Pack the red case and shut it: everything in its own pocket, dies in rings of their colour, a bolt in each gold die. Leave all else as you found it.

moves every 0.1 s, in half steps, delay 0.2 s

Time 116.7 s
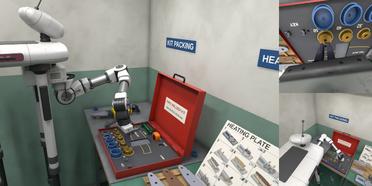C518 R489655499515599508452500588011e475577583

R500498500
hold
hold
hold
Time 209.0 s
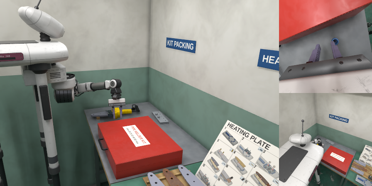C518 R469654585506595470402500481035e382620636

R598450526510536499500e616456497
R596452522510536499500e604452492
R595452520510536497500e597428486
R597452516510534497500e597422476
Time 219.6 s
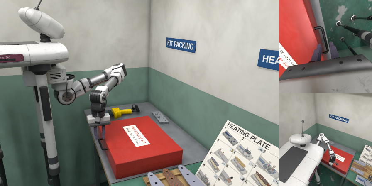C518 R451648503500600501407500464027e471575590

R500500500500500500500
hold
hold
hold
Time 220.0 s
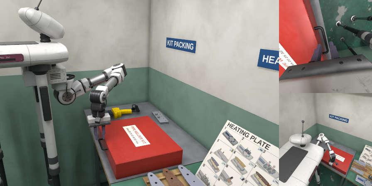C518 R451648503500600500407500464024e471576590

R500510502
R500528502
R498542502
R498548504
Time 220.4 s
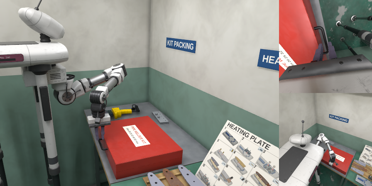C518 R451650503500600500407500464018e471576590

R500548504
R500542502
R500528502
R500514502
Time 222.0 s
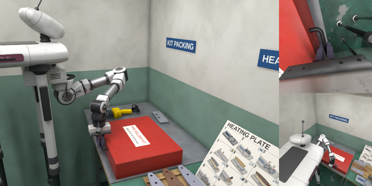C518 R451662504500600500407500464010e473582589

R514410503503502490500
R520396505503502488500e481466511
R526392506505502486500e489484513
R533394510503502486500e483480513
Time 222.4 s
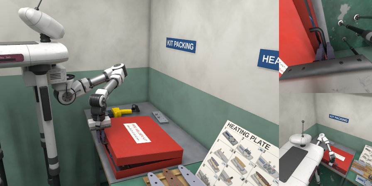C518 R453651504504600502407505464010e470574590

R539394512503502486500e475464514
R545396513505502486500e473460514
R551400515505502486500
R557402518505502486500
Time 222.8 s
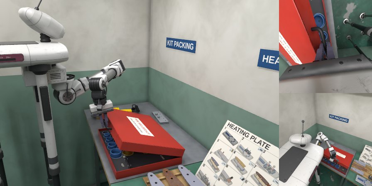C518 R459630507513599505408514464010e466569593

R563406520503502486500
R569410522505502486500
R576414523505500486500
R580420527505502486500
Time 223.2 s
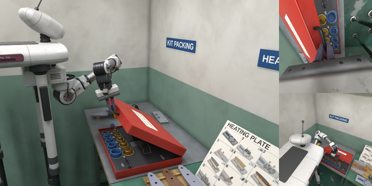C518 R470610511522597509409524465010e461562596

R584426529503502484500
R588432531505502484500e492490502
R594436532505502486500
R596442534505500486500
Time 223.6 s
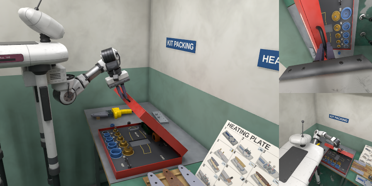C518 R485594517530595512412533466009e457558597

R598450534505500484500
R600456536507500484500
R605462538507500484500
R607468537505500486500
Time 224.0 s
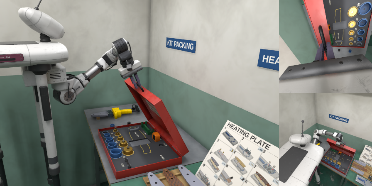C518 R504582523539591515415541468010e456556597

R607474537505500486500e511506491
R607480539505500484500e515510489
R607488539505500484500
R607494539505500486500e525526488
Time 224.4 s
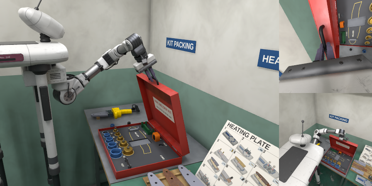C518 R525575531547587518419550470010e457555595

R605500540505500486500e535538486
R594506534505500486500e529532486
R576508527505498488500e519520489
R557508520503498492500
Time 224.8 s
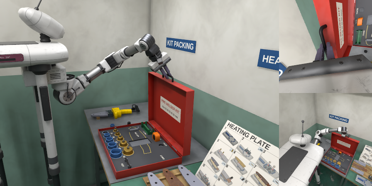C518 R547574539555581521424558472010e462560592

R541506513502500494500
R524504506
hold
R504500500
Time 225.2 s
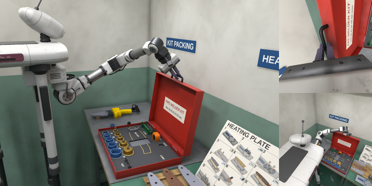C518 R559575544559577523427563473010e465563590

hold
hold
R500500498500498498514
hold
hold
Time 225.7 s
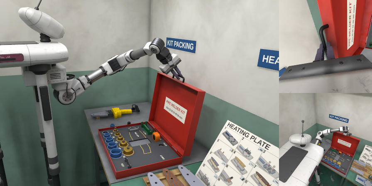C518 R561576544560577523428564473010e465563590

hold
R500500500500500500500
hold
R490490497
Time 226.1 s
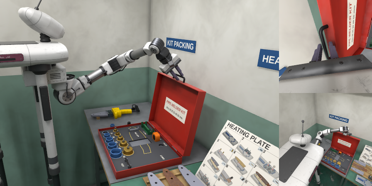C518 R561575544560576523428565473023e465563590

R473468490
R469462488
R484476493
hold
R502502500
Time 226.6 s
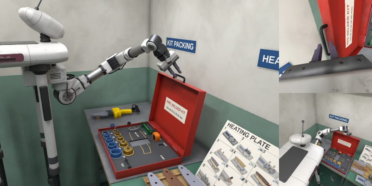C518 R556570542560576523428565473024e464560589

hold
R494494500498500500519
R484486501498502500500
R466496502494506504500
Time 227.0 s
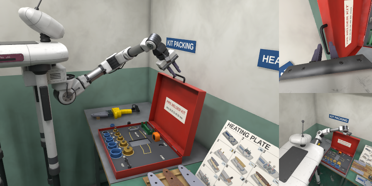C518 R556570542560577523428564473024e464560589

R444524503490514507500
R428554504487518511500
R418574507485522513500
R414582507483524515500e465574582
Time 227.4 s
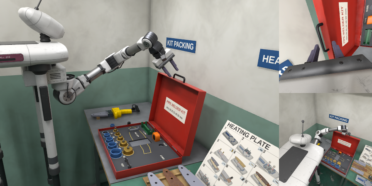C518 R549570542559579517426562474043e461561595

R413584513483524515500e461580579
R413584519485524517500e456584573
R413584523485524517500
R415584525485526517500
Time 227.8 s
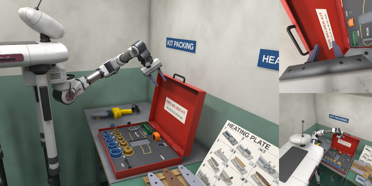C518 R532586545553585499417552481043e453574612

R416584529485526519500
R418584533487526519500
R418584537487526519500
R418584539489528521500
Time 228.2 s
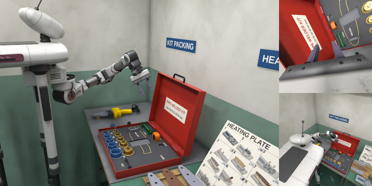C518 R514602550542589482409541492043e442592625

R418582541489528521500e431590522
R419580543489528521500e427590517
R419582545491528521500e419566515
R419582545493528520500e411542516
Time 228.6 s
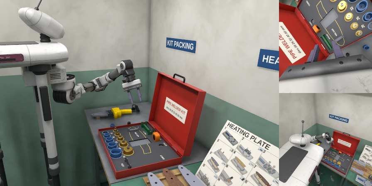C518 R497619558525591468404529507043e428611632

R417580545493528520500e409522514
R417578545493530520500e411510512
R419578547493530520500e414492509
R421576547495530520500e420478509
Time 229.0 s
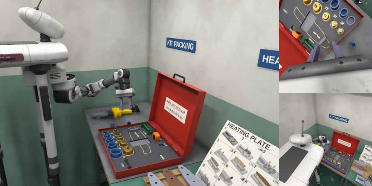C518 R481636567505591459405517525043e409622636

R421576547495528520500e434472504
R432570540497524518500e446466505
R452558529499518514500e470478502
R473538518500512508500e486490501
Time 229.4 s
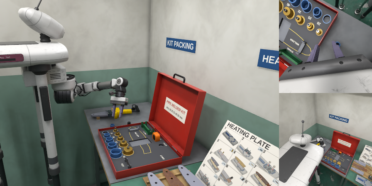C518 R464652577484588456411505544043e392619637

R489518509500506504500
hold
hold
hold
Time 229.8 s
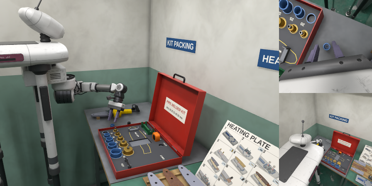C518 R457660581474587457415500553043e388616638

hold
R500516500
R498530500
R498536500
R500532500
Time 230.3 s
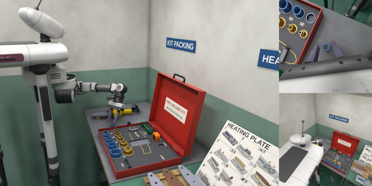C518 R457661581473587458415500553043e388617638

R500520500
hold
hold
R500500500
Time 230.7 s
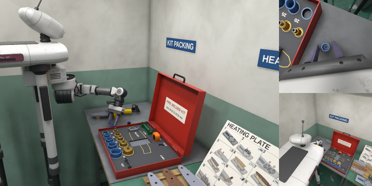C518 R457668581473586457415500553043e387620637

R500500500500500500460
R500500500500500500460
R500500500500500500460
hold
R500500500500500500464
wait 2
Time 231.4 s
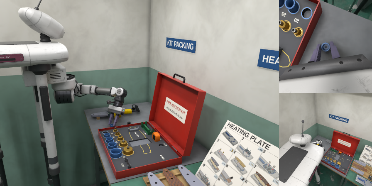C518 R457668581474587458415500553028e387620637

R500492500
R500482498
R497462486
R492446468
R484444437
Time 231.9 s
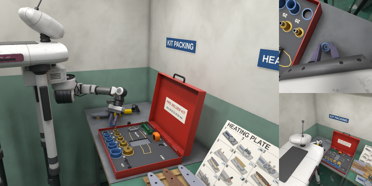C518 R457666581474587458415500553028e387619637

R478454407
R475472391
R475490395498500500500
R481510419
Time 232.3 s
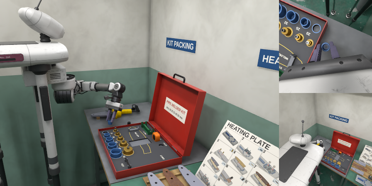C518 R454656569474587458415500553028e391615638

R487522449
R494518474
hold
hold
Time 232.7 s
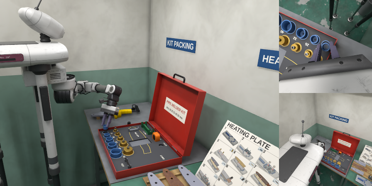C518 R449656553473587458415499553028e398616638

hold
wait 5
R500510500
R500520500
R500524500
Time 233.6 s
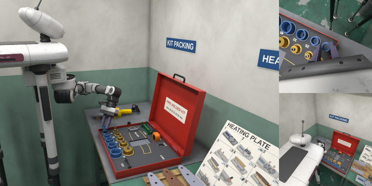C518 R449657552474587458415500553028e399617638

R500522500
R500520500
R500518500
R500512500
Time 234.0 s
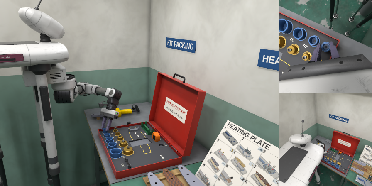C518 R449662552473587458415500553028e398619637

hold
hold
R500504500500500500510
R500504500500500500507
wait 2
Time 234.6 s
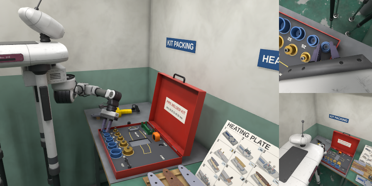C518 R449664551473586457415500553028e398620637

hold
hold
R500490500
R502476500
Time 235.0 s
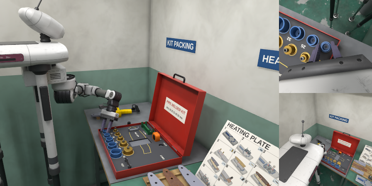C518 R449664552473586457415500553035e398620637

R508466507502498498500
R517464519504492498500
R535470542508484496500
R556484563510476495500
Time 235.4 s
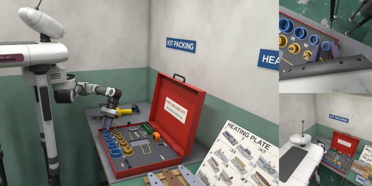C518 R450659552475587458414500552035e398618638

R569496578512472495500
R573504584514470495500
R573508586516470495500
R574510588516470495500
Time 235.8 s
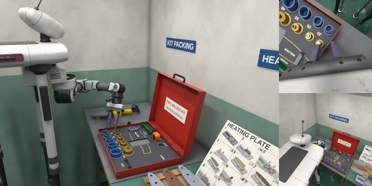C518 R462656566484591461407500536035e397613638

R571510586516470495500
R569512584516470497500
R560514570514474497500
R545520551512482497500
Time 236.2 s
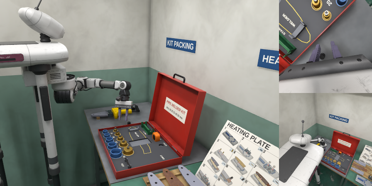C518 R478658583495595468401500515035e398609639

R526518530508488498500
R509510513
hold
hold
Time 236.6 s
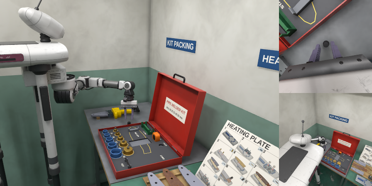C518 R486662592499597474400500503035e401607639

hold
hold
R500516500
R500530500
R500536500
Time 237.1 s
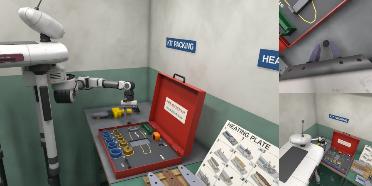C518 R486662592500597474400500503035e401607639

R500530500
R500518500
hold
hold
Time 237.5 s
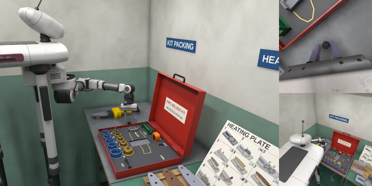C518 R486668592500597474400500503035e401610639

hold
R500500500500500500465
hold
hold
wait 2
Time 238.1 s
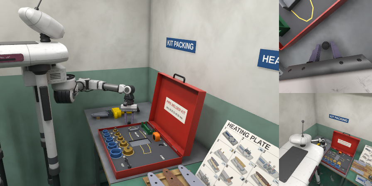C518 R486669592500597474400500503028e401611639

hold
R500496500
R500488500
R502472496
R507452488
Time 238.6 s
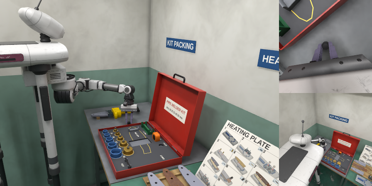C518 R486669592500597474400500503022e401611639

R522440467
R538440441
R549450423
R557462414
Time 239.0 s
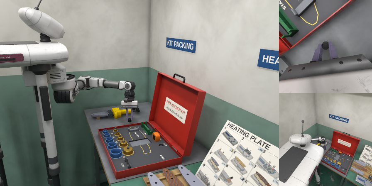C518 R488660589500597475400500503022e404606639

R561474410
R562480408
R560484406e594498464
R560486406498500498500e592498458
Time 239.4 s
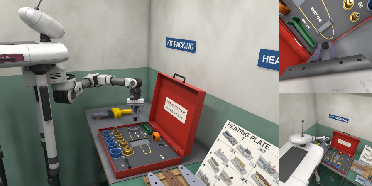C518 R498652572499597475400500503022e422601635

R560488406
R562488408
R562490406
R562492406
